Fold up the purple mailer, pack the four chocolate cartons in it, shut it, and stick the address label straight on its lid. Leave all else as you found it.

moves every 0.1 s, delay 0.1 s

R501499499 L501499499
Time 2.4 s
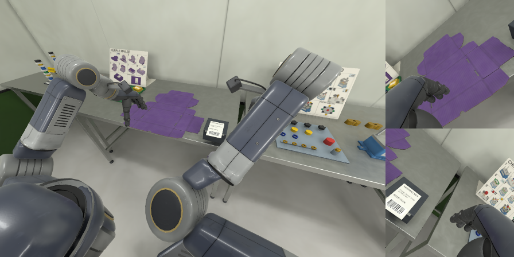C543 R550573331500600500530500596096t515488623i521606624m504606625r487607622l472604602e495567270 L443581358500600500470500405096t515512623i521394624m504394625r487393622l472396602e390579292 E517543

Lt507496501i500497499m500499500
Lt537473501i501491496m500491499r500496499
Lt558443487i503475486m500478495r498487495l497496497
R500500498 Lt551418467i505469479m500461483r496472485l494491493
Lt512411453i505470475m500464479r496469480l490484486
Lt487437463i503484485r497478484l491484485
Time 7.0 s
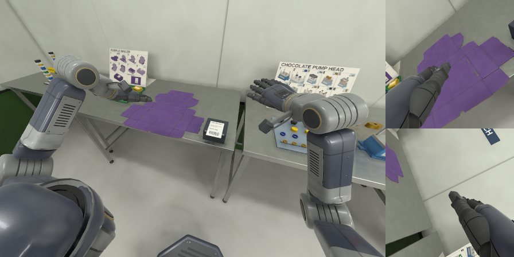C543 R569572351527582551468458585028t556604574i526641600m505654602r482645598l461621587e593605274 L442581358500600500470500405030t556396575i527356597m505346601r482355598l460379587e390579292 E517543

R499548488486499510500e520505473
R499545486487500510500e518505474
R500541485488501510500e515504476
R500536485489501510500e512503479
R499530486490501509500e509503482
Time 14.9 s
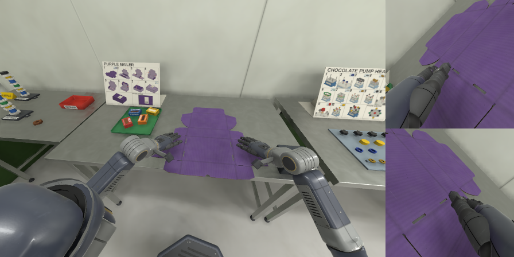C543 R566629337497599513478486597028t556604574i526641600m505654602r482645598l461621587e601620242 L472630345505599512461513409030t556396575i527356597m505346601r482355598l460379587e404617271 E517543

Le514513496
Le529525492
Le535527492
Le535523493
Le535520493
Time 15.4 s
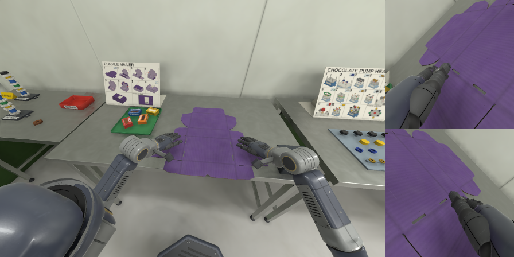C543 R566629337497599513478486597028t556604574i526641600m505654602r482645598l461621587e601619242 L472630345506599512461514409030t556396575i527356597m505346601r482355598l460379587e414626268 E517543

Le534517494
Le532514496
Le529510497
Le526508497
Le523506498
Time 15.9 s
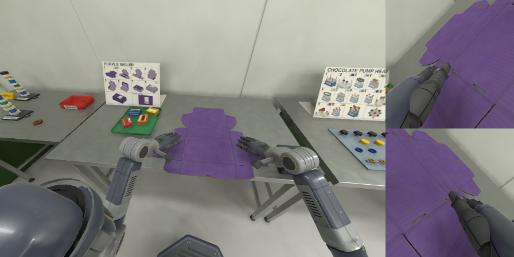C543 R566629337497599513478486597028t556604574i526641600m505654602r482645598l461621587e601620242 L472630345505599512461514409030t556396575i527356597m505346601r482355598l460379587e432635265 E517543

Le519505499
hold
hold
hold
hold
Re488509502
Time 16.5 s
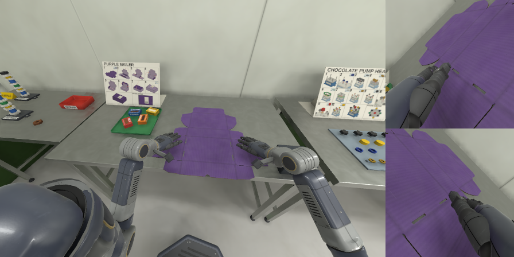C543 R566629337497599513478486597028t556604574i526641600m505654602r482645598l461621587e601619242 L472630345505599512461514409030t556396575i527356597m505346601r482355598l460379587e440637264 E517543

Re476516503
Re473517504 L500500499
Re475515505
Re476513505
Re477510505
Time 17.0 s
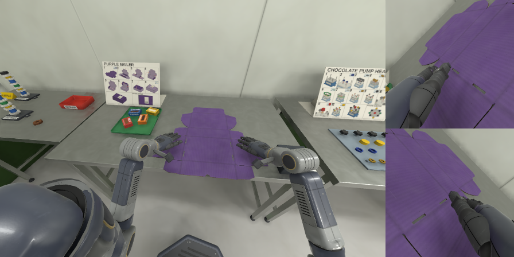C543 R566629337497599513479486597028t556604574i526641600m505654602r482645598l461621587e590626244 L472630345505599512461514409030t556396575i527356597m505346601r482355598l460379587e440637264 E517543

Re478508505
hold
hold
hold
hold
R500518499 L500518500
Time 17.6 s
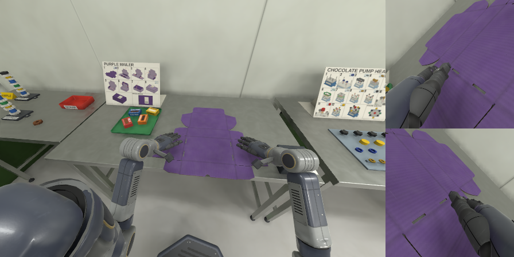C543 R566629337497599513478486597028t556604574i526641600m505654602r482645598l461621587e582630245 L472630345505599513461514409030t556396575i527356597m505346601r482355598l460379587e440637264 E517543

R500535499 L500535502500501500500
R500535499 L501534501
R499525498 L500523498l500498497
R498513493 L498512492m499500500
R496507484i501501498m500499501 L496507484r500499499
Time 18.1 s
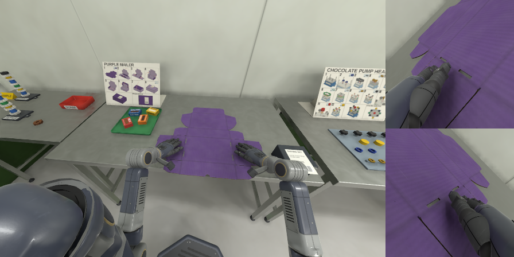C543 R566643337497599515479484596031t556604574i526643597m504656599r482645597l461621587e575634239 L472643346506599514461515409032t556396575i527355595m504343598r482353596l460379587e452638253 E517543

R493505471m500496504r500499500 L493505471m500503503
R491504459i501497503r500499501 L491504459
R491503455i502499500m500495506r500498502 L491503455i500503504m500504505r500502502
R491504460i502496503m500496504 L492503460i500503503m500505505
R494504473i502500499m500497504 L494504473i500504504m500505505
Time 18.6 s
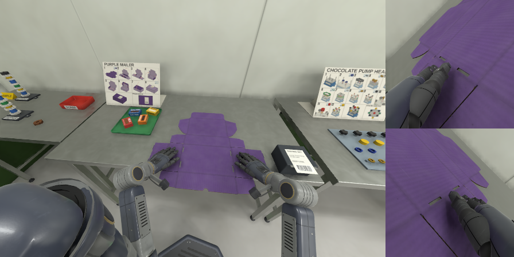C543 R563643320497599517479483596031t556604574i526644597m504656599r482645596l461621587e560638226 L469643329506599516461517409032t556396575i527355595m504343598r482353595l461379587e475632237 E517543

R496501485i502499498m500496505r500499502 L496501485m500506506r501503503
R499488495m500494507 L499487494m500506506r501504503
R499474499497499500500i502498499m500495506r500498502 L500473502497501500500i500503503m501505505r500502502
R493474492498493500500i500500499r500499500 L496471512498506501500i500499500m501502500r500499500e451526545
R485483481499487500500i499500502m500502498r500500499 L491478517497512502500i500498499m500497496
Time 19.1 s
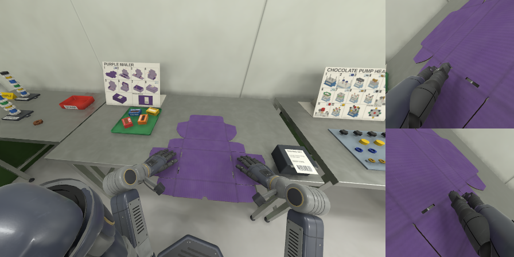C543 R561636314497599514477485596028t556604574i528642595m504651605r482644599l460621587e557638224 L468635325506599514459515410026t556396575i527359599m504351608r482356598l461379587e475632235 E517543

R480489474500485500500 L487485522497514501500i500498498
R476492469500485500500i499499503r500501499 L483488528498514501500m500497496
R474495466499487500500i500501500m500501499 L481489533498513501500m500498498r500500499e429489545
R474499464499485500500 L480490538498514501500e437480545
R473506461500480500500i500501499 L478490545498517502500i500501500r500500499e445472548
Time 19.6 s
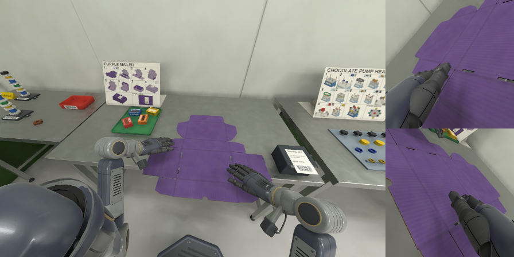C543 R549631298493599512452486587029t556604574i527643597m504653602r482645597l460621587e552638221 L460628340506600506437508423028t556396575i527359600m504347602r483355598l461379587e437636264 E517543

R474511463500478500500 L478490551499519502500e454466551
R481512473499483500500 L480491552499519503500i500497496
R490510483499489500500 L483493552499519504500
R496505492 L486494552499519504500
R500502497 L488495550499518503500
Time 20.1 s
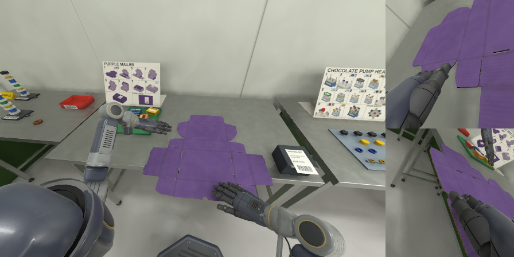C543 R539636284490599510428486568030t556604574i527644597m504653602r482645597l460621587e535634211 L449624368501600500413501451028t556396575i526360601m504347602r483355597l460378587e415617292 E517543

L489497546499517503500
L492499536499513503500
L496499518500507502500i500501500
Li501497496
hold
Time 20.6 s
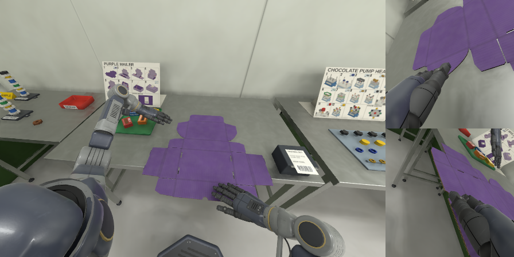C543 R539637283490599509428486568030t556604574i527644597m504653602r482645597l460621587e534634210 L444623386497600498404497472028t556396575i526361602m504347602r483355597l460378587e416597312 E517543

hold
hold
Li500497496
R501500500 L501500498i500501500
Li500497496
L501499499
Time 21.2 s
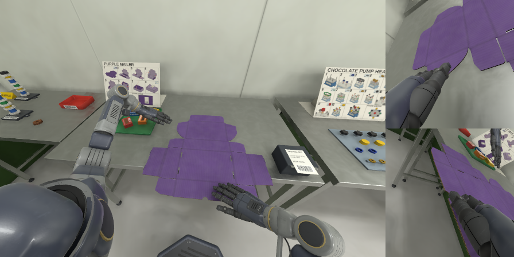C543 R539637283490599509428486568030t556604574i527644597m504653602r482645597l460621587e535634210 L444623386497600499404497472028t556396575i527360601m504347602r483355597l460378587e416597311 E517543

L501499499
hold
Li500501500
Li500497496
Re507501497
Re511502496
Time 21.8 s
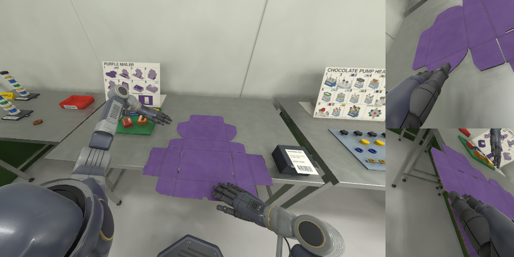C543 R539637284490599510428486568030t556604574i527644597m504653602r482645597l460621587e535634210 L445623386497600499404497472027t556396575i526361603m504347602r483355597l460378587e416597311 E517543

Re511502496
Re510502497 Li500501500
R500506499 L501504500i501497496
R501516498500499500500e496496487 L501513501500501501500
R501521497 L502519501
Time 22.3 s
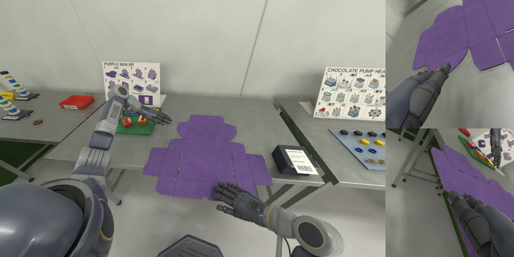C543 R539637284490599510428486569030t556604574i527644597m504653602r482645597l460621587e539634208 L445624386497600499404497472027t556396575i526361603m504347602r483355597l460378587e416598311 E517543

R501520498 L503519501500501501500
R501516498 L507517500501501500500i500497496
R501512499r500500501 L513514500501501497500i500501500
R501508499 L523512499502501494500i500497496
L536510498503500490500i500497496e509516494
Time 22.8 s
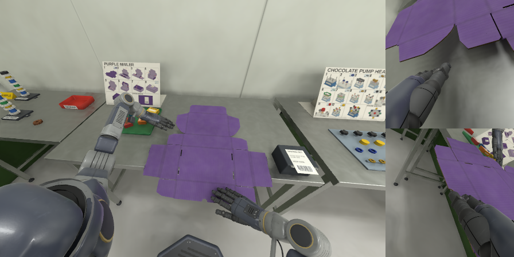C543 R539647283490599510428486568030t556604574i527644597m504654601r482646596l460621587e535632202 L448634387498600499404497474028t556396575i527360601m504347602r483355597l460378587e419601311 E517543

Rm500498502r500499500 L541510496504500487500
R500500499m500499501r500499501 L536512496504500485500
L530513497504500484500
Rr500498502 L527514498505500484500
R500493502 L520511498504500488500
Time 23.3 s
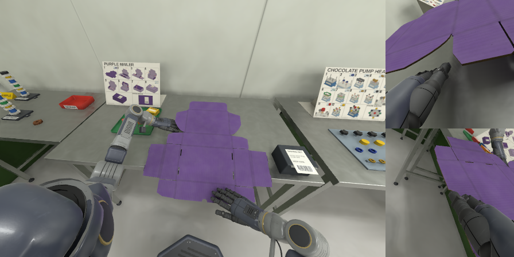C543 R539648283490599510428486568030t556604574i527644597m504653602r482646596l460622587e534631201 L468641386522597505406523475028t556396575i526360601m504347602r483355597l460378587e425612306 E517543

R500480505 L509504499502500494500
R499472514500502500500
R494472526500505500500 L500499499
R489479537500507500500r500501499
R484486547500508500500
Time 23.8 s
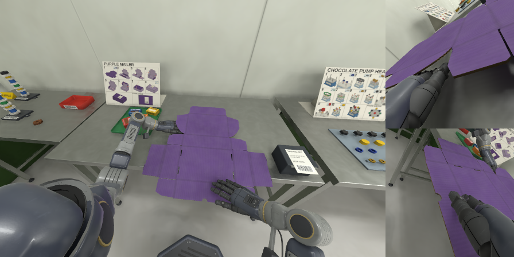C543 R538638290491599510430486570030t556604574i527644597m504653602r482644598l460622587e545636211 L473644386533594509409534476028t556396575i526360601m504347602r483355597l460378587e428616304 E517543

R483493551500508501500
R486500551501506501500
R490508539501504501500
R495515520501503500500
R499521506
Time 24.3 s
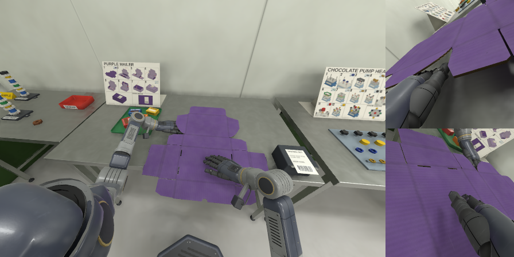C543 R530636315492599510439487578030t556604574i527644597m504653602r482645597l460622587e562637234 L473644386533594509409534476028t556396575i526360601m504347602r483355597l460378587e428616303 E517543

R500526500
R501524499
R501517499m500497503 Li501496495
R501512498497500499500m500497504r500497503
Rm500494508r500497504 Li501496494
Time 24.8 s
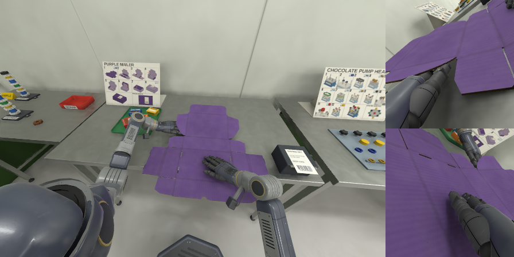C543 R530644318490598515441483579033t556604574i527646593m504658596r482647594l460622587e558638227 L473644386533594509409534476028t555397575i526360601m504347602r483355597l460378587e428616304 E517543

Ri500496504m500493509 Lt500499498i501496494
Ri499496505m500492510r500497504 Li500496494
Ri499495506m500493508r500495506 Li500497494
Ri499496505m500493509r500495506 Li500497494
Ri499494507m500492510r500494507 Li500497494
Rm500490512r500494507 L502488496501502495500t501499498i501497493l500499498
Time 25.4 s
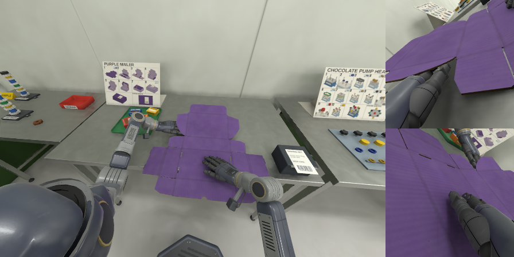C543 R530644318489598516441481578033t556604574i527646594m504657597r482647595l460622587e558638226 L473644386533594509409534476029t555396575i526358599m504347602r483355597l460378587e428616304 E517543

Ri499494507r500494507 L504471490503507487500i500500497l499498497
Ri499493507r500494507 L504462484503511483500i500499497
Ri499493507m500490511r500494507 L501463480502515484500i500501502l499498497
Rm500490511 L497467475500516491500t503499497i500500501
Ri499494507m500489512r500495506 L492469470499514501500i500502503e488492501
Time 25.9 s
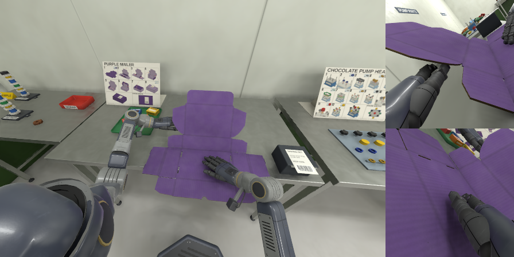C543 R529644319489598517441480578031t556604574i527644596m504656599r482646597l460622587e558638226 L475630380553585506416553491029t553395575i527355594m504347602r483355597l460378587e428615304 E517543

Ri499493507m500488512r500495505 L488473464500510507500i500500501
Ri499493508r500496504 L487480459500505509500t501500498
Ri499494507m500488513r500496505 L488486456500501509500t504501499
Ri499494507m500487513r500495505 L489491455500500510500t506502500e482510472
L490497454500499510500t505502500e474505467
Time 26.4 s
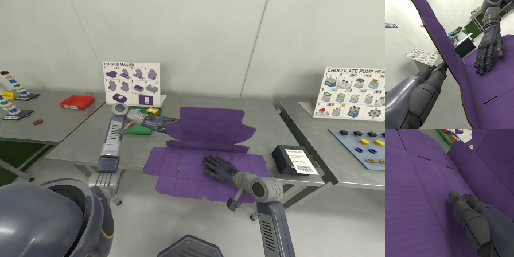C543 R529644319489598517441480578030t556604574i527643597m504655600r482645598l460622586e558638226 L468618360544590499410544503027t552394573i527356596m504347602r483355597l460379587e422617298 E517543

Rr501493506 L492503454500498509500t506503500e474504463
Rm501487513r501495504 L494507457500498509500t505502501e478503464
Rm501487513 L496511461499498509500t504502501e482501466
Ri500495506m501486513 L498510473499499506500t503502501e488500475
L499505488500500503500t503502501
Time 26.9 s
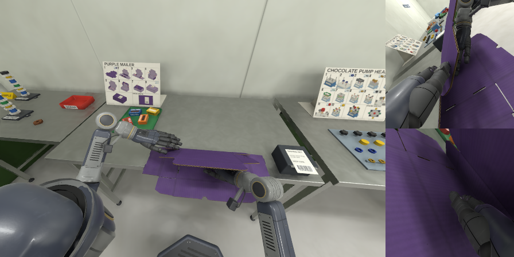C543 R529644319489598517441480578030t556604574i527643597m504654601r483644598l460622586e558638226 L463620336527596500404527499030t557396573i527356597m504347602r483355597l460379587e409619279 E517543

Ri499494506m500486514r500497504 Lt503502501
Ri499491509 Lt506503501
Ri499495505m500485514 L500496513500502497500
Ri499494505r500496505 L499489536500505492500
Rm500485514r500496504 L495489554501503489500
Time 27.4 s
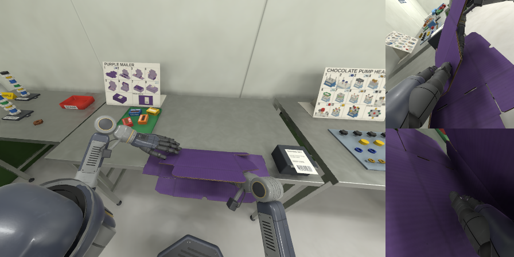C543 R529644319489598517441480578030t556604574i527643598m504654601r483644598l460623586e558638227 L463621336526597499403526500031t559398574i527356597m504347602r483355597l460379587e408618278 E517543

R502511497i499495504 L491495562501497487500t500500501e501480535
R501500496493501497500i499495505m500485515r500497503 L483502557501490489500t499499501e501487522
R500483496i499494505l500501498 L472508545501483493500t494497500l500498497e499495506
R503468500494497497500i499496504r500499501 L470509531499478497500e499503494
R510460507495489497500i500502498m500489509r500503497 L474506520495475501500e501508488
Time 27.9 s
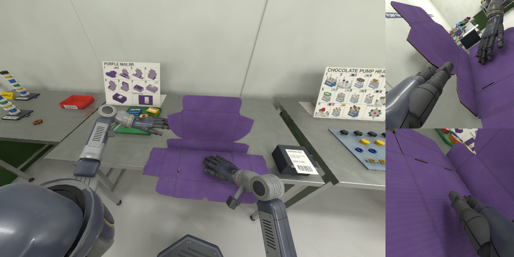C543 R529640318490598514441483579024t556604574i526638602m504647609r483641601l460623586e560638229 L455620365544590504411545490032t560398575i527356597m504347602r483355597l460378587e407610292 E517543

R516461514496484497500i501504496m500505495r500504496 L485497514489474502500e499505492
R521466519498485498500i501504496m500511490 L495485513482475500500t501500500e495495500
R517476516499489499500i501503498m500512489 L502473511479477498500
R508488507m500509491 L505465508479479498500
R502497500i500502498 L505469504485484499500t499500500
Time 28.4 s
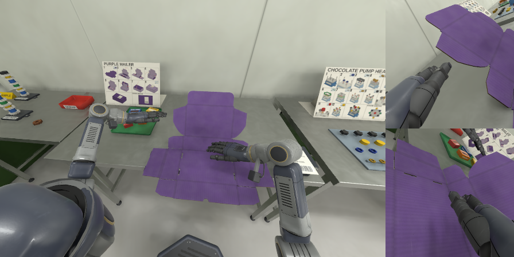C543 R537622325492599507424489564026t556604575i527641598m504648607r482645598l461622587e575628256 L448615374543591500427534441030t557397574i527356597m504347602r483355597l460379587e405609290 E517543

Ri500501499 L503484500493492499500t498499500
hold
Lt499500500
hold
B496498505
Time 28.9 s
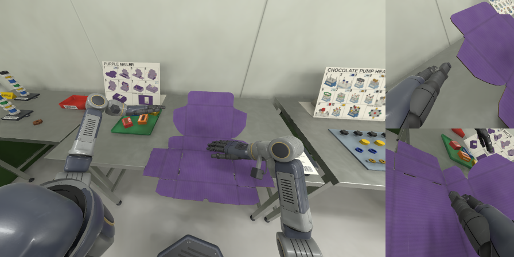C543 R537621326492599507424490564029t556604574i527643597m504653602r482645598l461622587e575628257 L449607375544589494437526426030t556396574i527356597m504347602r483355597l460379587e404605293 E517543

Lt500499500 B485493519
B471486536
B461480549
B458479553
B462481547
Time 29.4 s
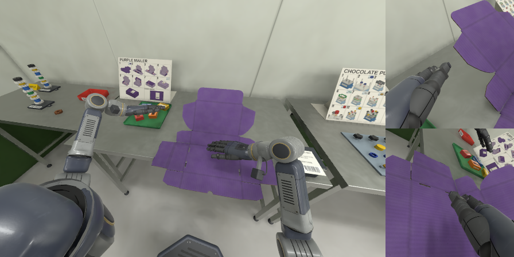C543 R537621324492599507424490564029t556604574i527643597m504653602r482645598l461622587e576628255 L449607374544589493437526427030t556396574i527356597m504347602r483355597l460379587e404605291 E517543

B473487533
L502503505 B488494516
hold
hold
hold
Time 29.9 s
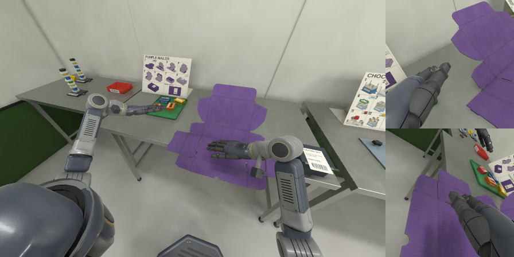C543 R537621326492599507424489564029t556604574i527643597m504653602r482645598l461622587e575628258 L449607376544589494437526427029t556396574i527356597m504347602r483355597l460379587e404605294 E517543

hold
hold
hold
hold
hold
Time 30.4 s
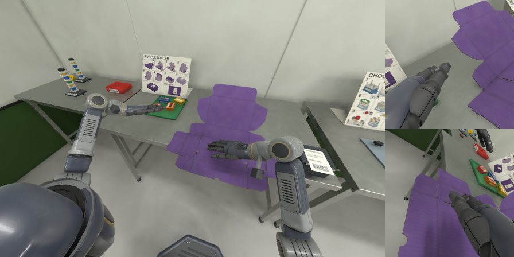C543 R537621326492599507424489564029t556604574i527643597m504653602r482645598l461622587e575628257 L449607375544589494437526427029t556396574i527356597m504347602r483355597l460379587e404605294 E517543

hold
Ll500499498
Lt508505502i499504505m500502502r500500501
Lt522527517i498511511m500511510r501505505
Lt518557535i496525521m500527518r502512511l502502502
Lt489583546i495532522m500534519r504526519l507509509
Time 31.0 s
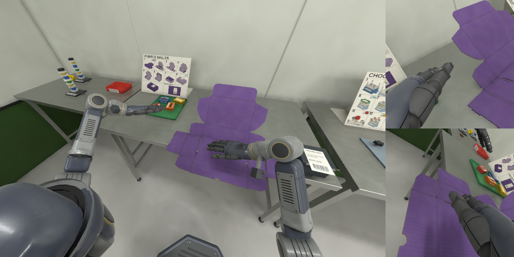C543 R537621326492599507424490564029t556604574i527643597m504653602r482645598l461622587e575628257 L449607375544589494437526427032t564402577i526360601m504350605r483356598l461380588e404605293 E517543

Lt443592535m499529512r504530518l509511510
Li498516508m499518506r503522512l507508507
Lt460534502m500512502r501514506l504506504
Lt486513497l502505504
Rl499502498 Lt494505498
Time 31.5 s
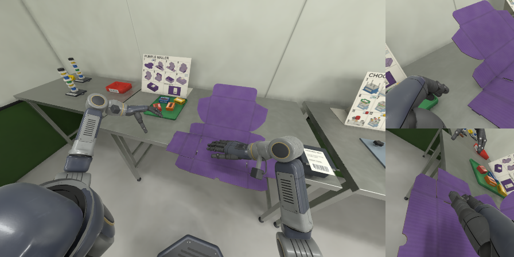C543 R537621326492599507424490564029t556604574i527643597m504653602r482645598l461622587e575628257 L449607375544589494437526427096t521507625i521393624m504389625r487389620l470392600e404605293 E517543

Rt509494503i499496504m500499501
Rt522470518i497486514m500490509r501495505l500501498 Lm500501500
Rt516440537i496477520m500473519r502485513l503496505
Rt485416546i495469522m500466518r504477517l507491510
Rt446412533i497477514m500464513r504474516l510483515
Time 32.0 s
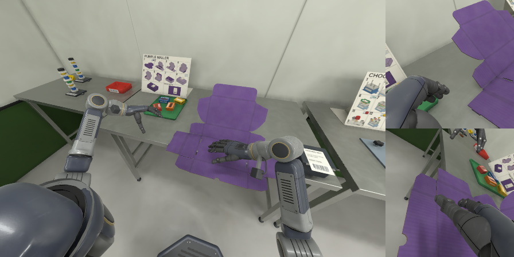C543 R537621326492599507424490564043t575579591i524631609m504642612r483639603l461622586e575628257 L449607375544589494437526427096t515512623i521394624m504393625r487393622l471396602e404605293 E517543

Rt444439516i498484508r503477512l508488511
Rt466469501
Rt489486497r500492503l502496503
Rt493494498
Rr500498500
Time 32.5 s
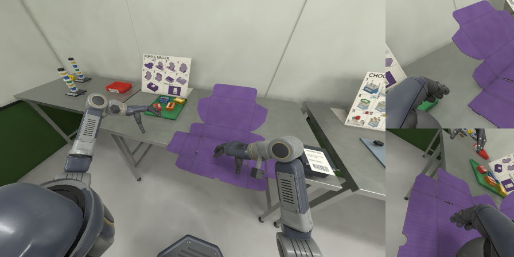C543 R537621326492599507424490564096t521491624i521606624m504607625r487609621l471605602e575628257 L449607375544589494437526427096t515512623i521394624m504394625r487393622l472396602e404605293 E517543

hold
hold
hold
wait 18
Le509506504
Le516511507
